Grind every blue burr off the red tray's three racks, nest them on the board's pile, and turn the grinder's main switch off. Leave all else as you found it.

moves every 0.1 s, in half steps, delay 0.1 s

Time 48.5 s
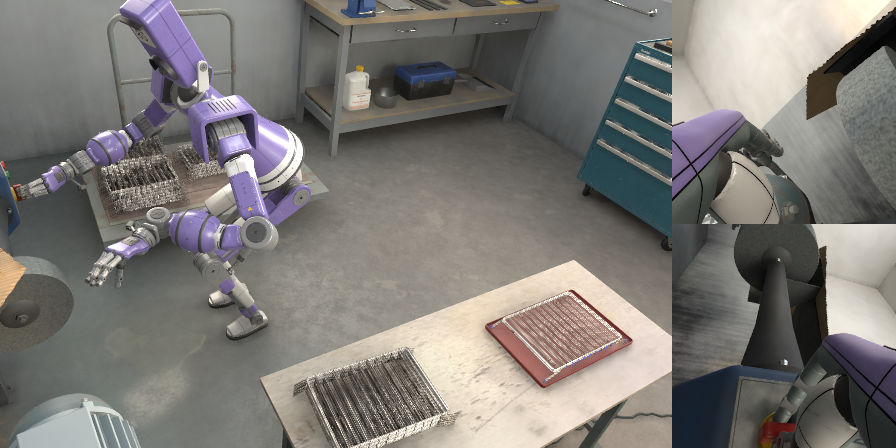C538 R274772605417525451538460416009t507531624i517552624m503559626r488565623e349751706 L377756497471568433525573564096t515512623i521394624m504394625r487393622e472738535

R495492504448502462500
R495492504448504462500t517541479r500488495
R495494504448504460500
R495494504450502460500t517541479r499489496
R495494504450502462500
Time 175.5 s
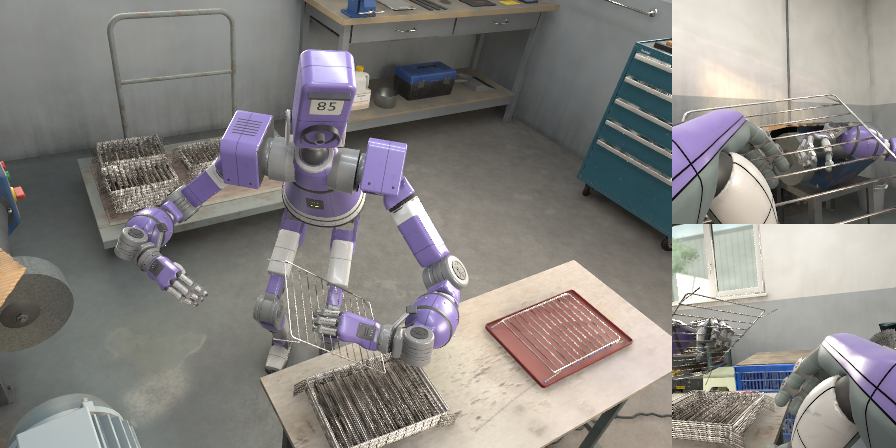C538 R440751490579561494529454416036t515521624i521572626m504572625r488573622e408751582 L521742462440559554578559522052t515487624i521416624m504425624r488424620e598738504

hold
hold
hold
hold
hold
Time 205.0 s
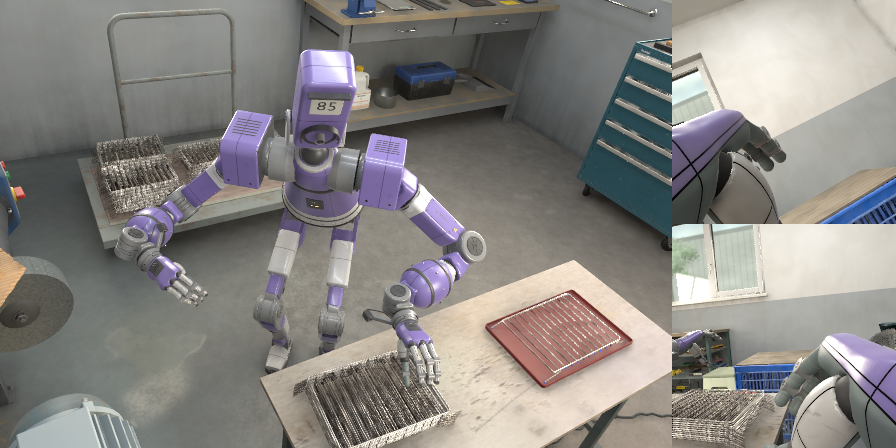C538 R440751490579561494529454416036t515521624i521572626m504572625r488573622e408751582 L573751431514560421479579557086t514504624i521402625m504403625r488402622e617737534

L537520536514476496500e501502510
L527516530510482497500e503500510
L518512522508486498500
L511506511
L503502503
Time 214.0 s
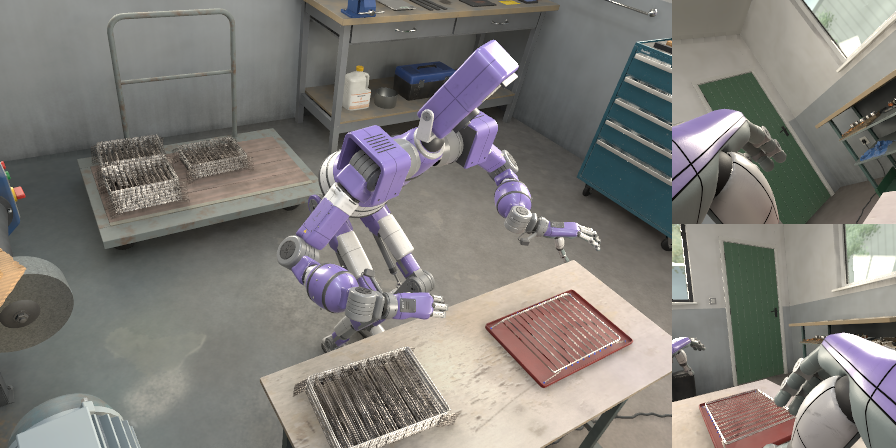C538 R589751492558561554582454464036t515521624i521572626m504572625r488573622e500751531 L722756564570568477435574518086t515504624i521402625m504403625r488402622e675737655

L486528456495478526500
L482538443492472533500
L480542433490468538500
L479544431490466540500
L477546432490466540500e472536375
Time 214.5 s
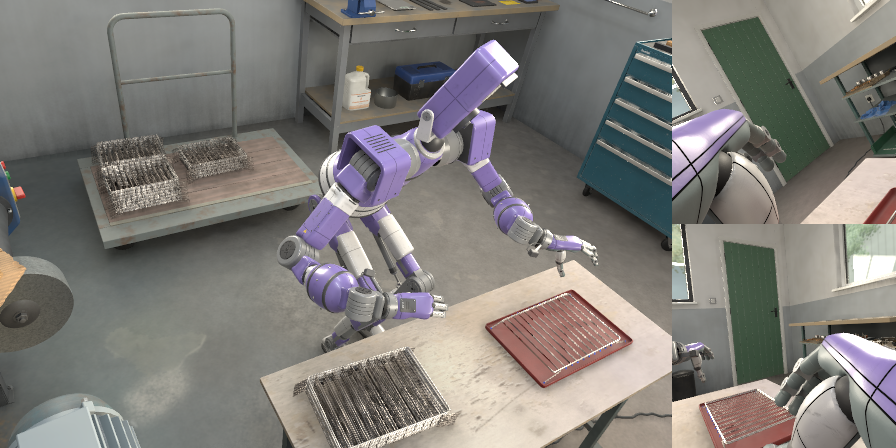C538 R589751492558561554582454464036t515521624i521572626m504572625r488573622e500751531 L718765553555582486417556499086t515504624i521402625m504403625r488402622e669754634

L478546434490468540500
L480546433490468540500
L480546435490468540500
L481544437492468539500
L485538444493472535500
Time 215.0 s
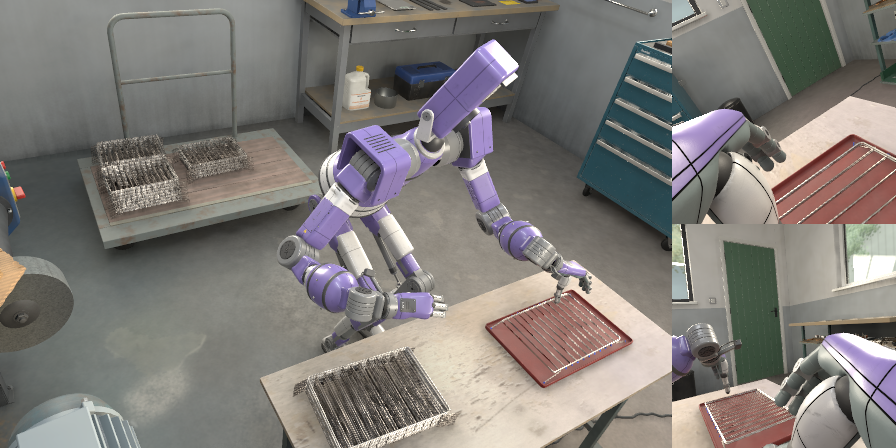C538 R589751492558561554582454464036t515521624i521572626m504572625r488573622e500751531 L712776537529595490407525472086t515504624i521402625m504403625r488402622e661759603

L486530458495478526500
L490522470495484518500
L493512483496492509500
hold
hold
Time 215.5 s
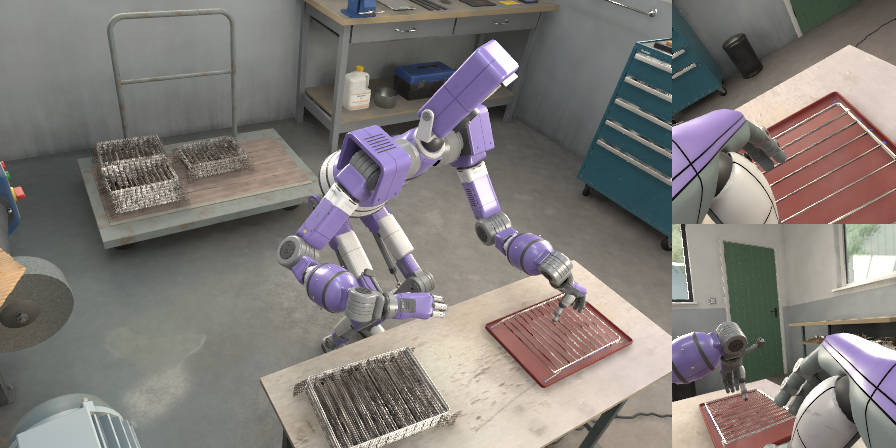C538 R589751492558561554582454464036t515521624i521572626m504572625r488573622e500751531 L707785525506599488412500452086t515504624i521402625m504403625r488402622e657756587

hold
hold
hold
hold
hold
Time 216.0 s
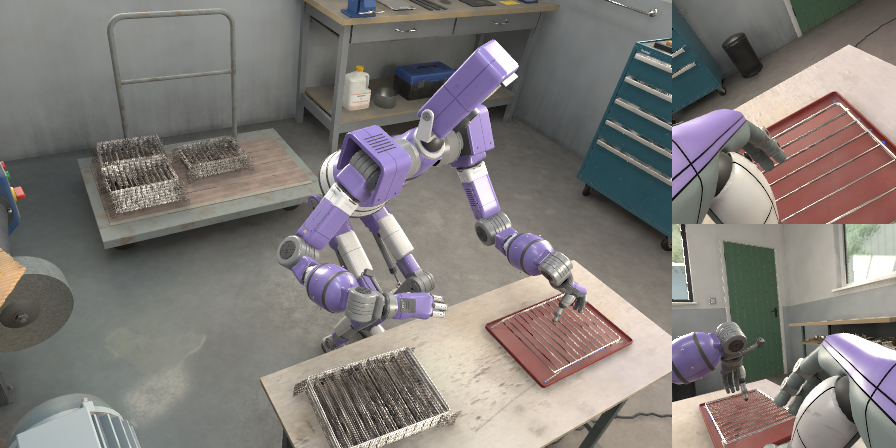C538 R589751492558561554582454464036t515521624i521572626m504572625r488573622e500751531 L707785525506599488412500452086t515504624i521402625m504403625r488402622e657756588

hold
hold
hold
hold
hold
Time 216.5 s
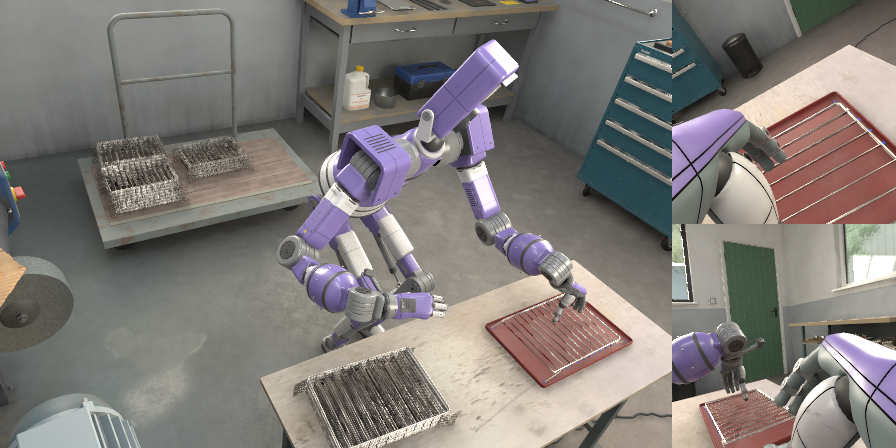C538 R589751492558561554582454464036t515521624i521572626m504572625r488573622e500751531 L707785525506599488412500452086t515504624i521402625m504403625r488402622e657756588

hold
hold
hold
hold
hold
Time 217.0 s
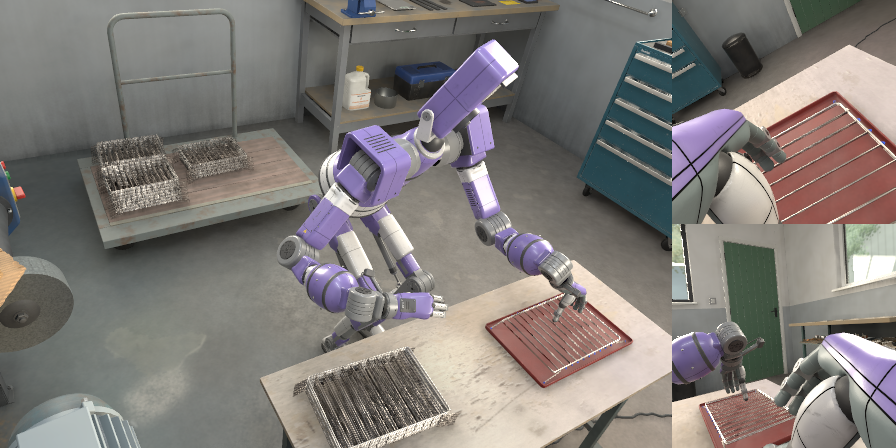C538 R589751492558561554582454464036t515521624i521572626m504572625r488573622e500751531 L707785525506599488412500452086t515504624i521402625m504403625r488402622e657756588

hold
hold
hold
hold
hold
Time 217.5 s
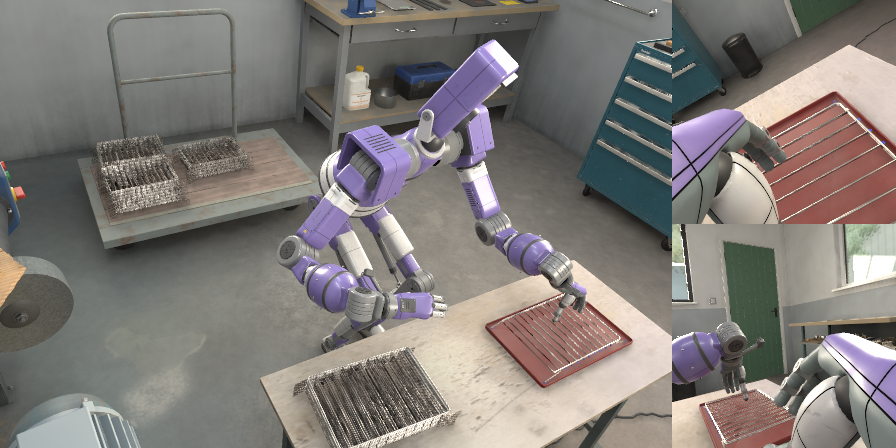C538 R589751492558561554582454464036t515521624i521572626m504572625r488573622e500751531 L707785525506599488412500452086t515504624i521402625m504403625r488402622e657756588

hold
hold
hold
hold
hold
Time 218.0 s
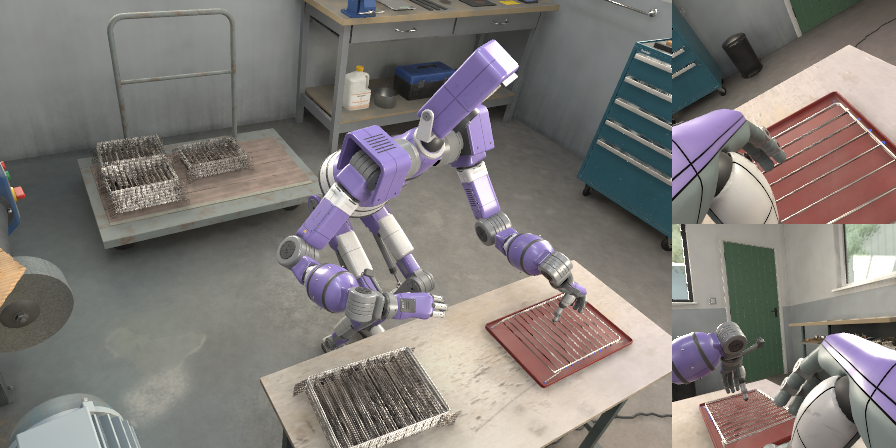C538 R589751492558561554582454464036t515521624i521572626m504572625r488573622e500751531 L707785525506599488412500452086t515504624i521402625m504403625r488402622e657756588

hold
hold
hold
hold
hold
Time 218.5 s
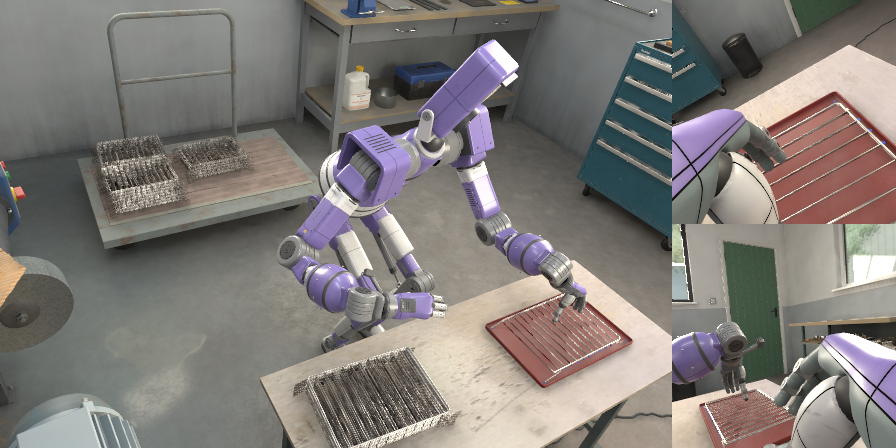C538 R589751492558561554582454464036t515521624i521572626m504572625r488573622e500751531 L707785525506599488412500452086t515504624i521402625m504403625r488402622e657756588

hold
hold
hold
hold
hold
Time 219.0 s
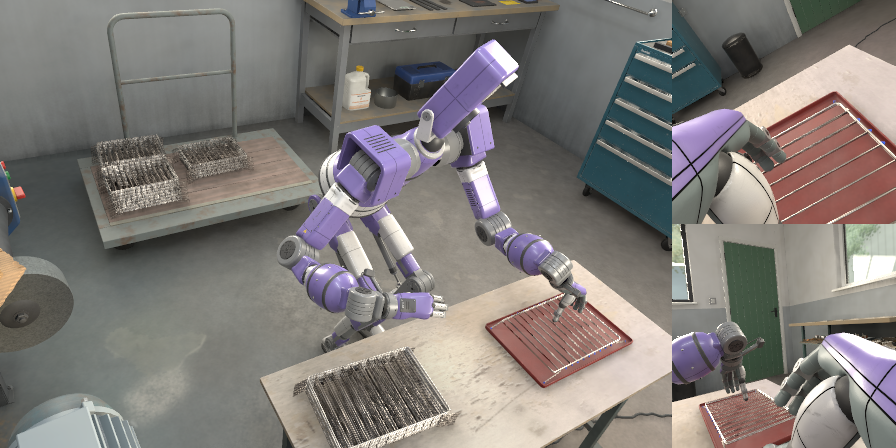C538 R589751492558561554582454464036t515521624i521572626m504572625r488573622e500751531 L707785525506599488412500452086t515504624i521402625m504403625r488402622e657756588

hold
hold
hold
hold
hold
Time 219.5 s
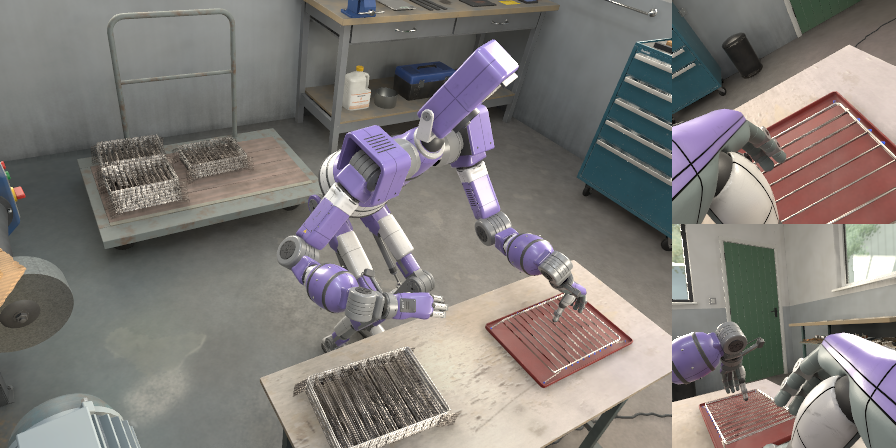C538 R589751492558561554582454464036t515521624i521572626m504572625r488573622e500751531 L707785525506599488412500452086t515504624i521402625m504403625r488402622e657756588

hold
hold
hold
hold
hold
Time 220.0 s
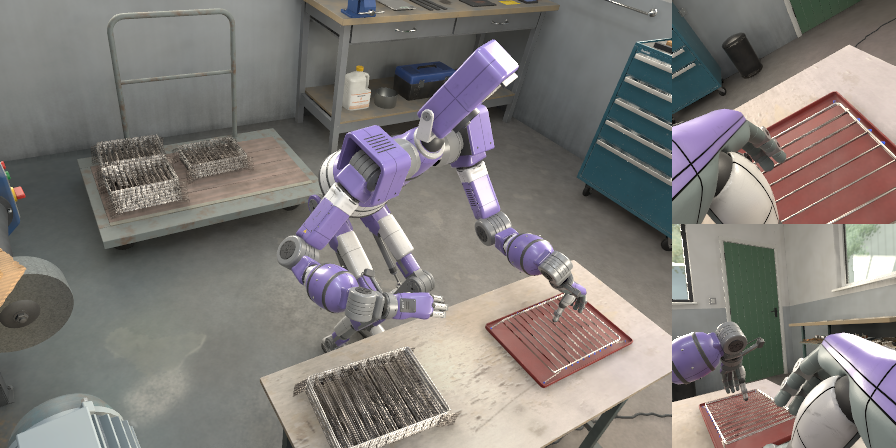C538 R589751492558561554582454464036t515521624i521572626m504572625r488573622e500751531 L707785525506599488412500452086t515504624i521402625m504403625r488402622e657756588

hold
hold
hold
hold
hold
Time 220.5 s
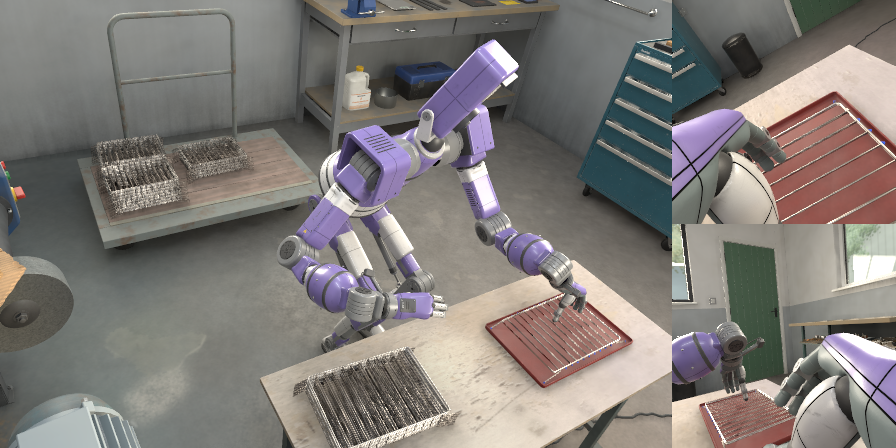C538 R589751492558561554582454464036t515521624i521572626m504572625r488573622e500751531 L707785525506599488412500452086t515504624i521402625m504403625r488402622e657756588

hold
hold
hold
hold
hold
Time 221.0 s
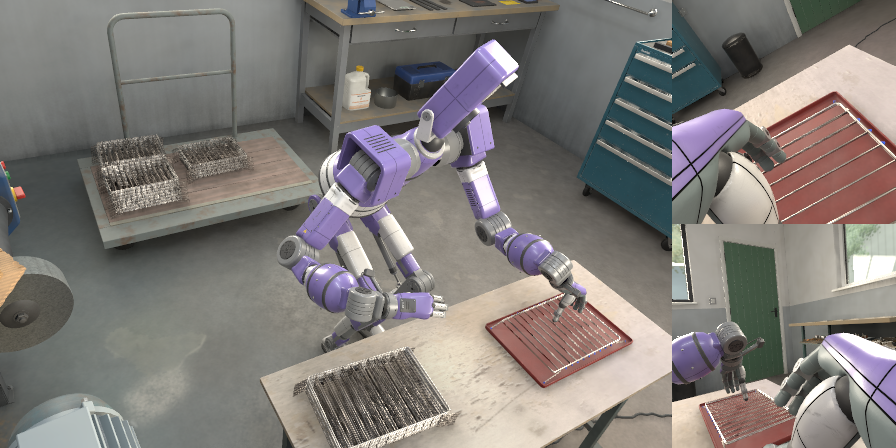C538 R589751492558561554582454464036t515521624i521572626m504572625r488573622e500751531 L707785525506599488412500452086t515504624i521402625m504403625r488402622e657756588

hold
hold
hold
hold
hold
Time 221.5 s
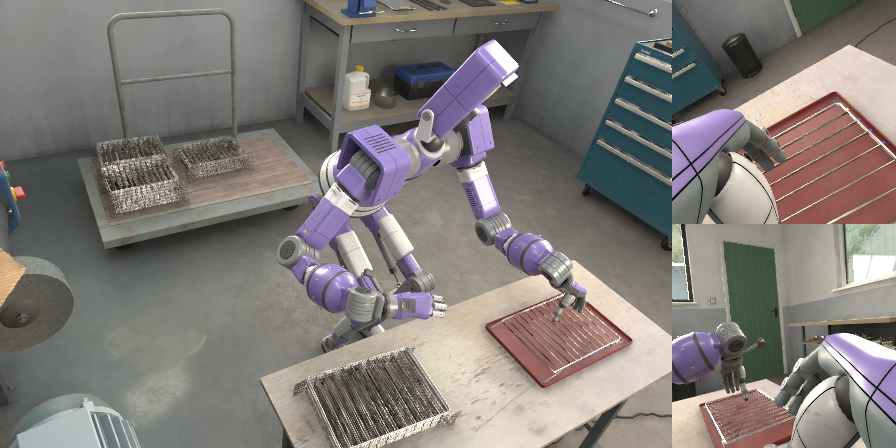C538 R589751492558561554582454464036t515521624i521572626m504572625r488573622e500751531 L707785525506599488412500452086t515504624i521402625m504403625r488402622e657756588

hold
hold
hold
hold
hold
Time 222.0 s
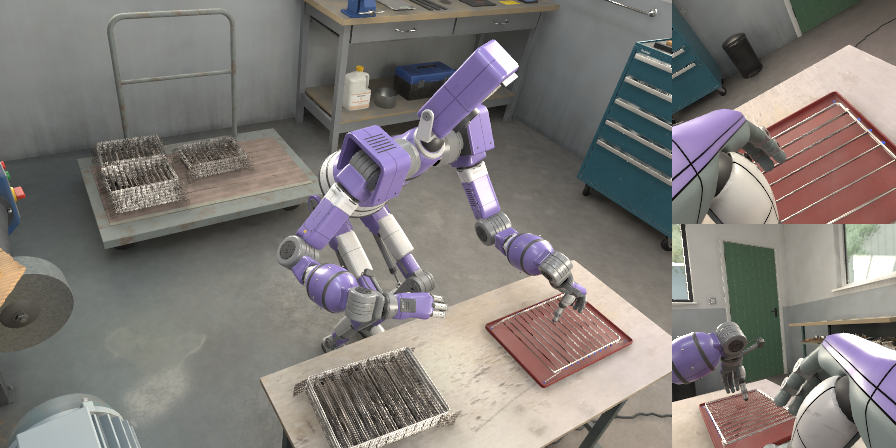C538 R589751492558561554582454464036t515521624i521572626m504572625r488573622e500751531 L707785525506599488412500452086t515504624i521402625m504403625r488402622e657756588

hold
hold
L502520501
L502540501
L501556502
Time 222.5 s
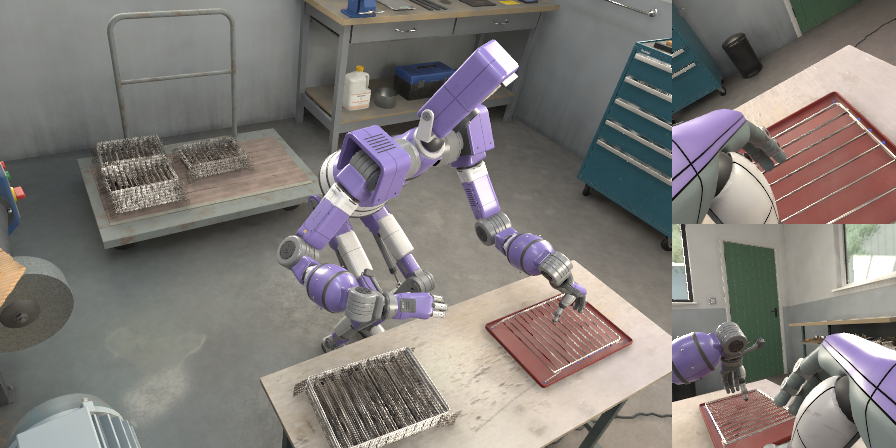C538 R589751492558561554582454464036t515521624i521572626m504572625r488573622e500751531 L707786525507599488412500452086t515504624i521402625m504403625r488402622e656756588

L501556502
L501548502
L500532500
L498516501
hold
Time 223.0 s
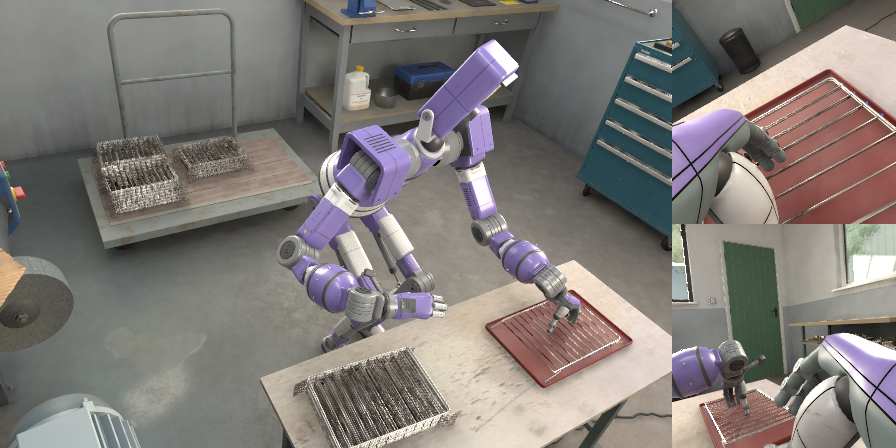C538 R589751492558561554582454464036t515521624i521572626m504572625r488573622e500751531 L708798526506599488412500452086t515504624i521402625m504403625r488402622e654758589

L500502500
Lt500498500i500504500m499503500r500502500
Lt500492500i500510500m500508500r500508500
Lt500489500i500513500m500512500r500511500
Lt500489500i500507501m500512500r500511500
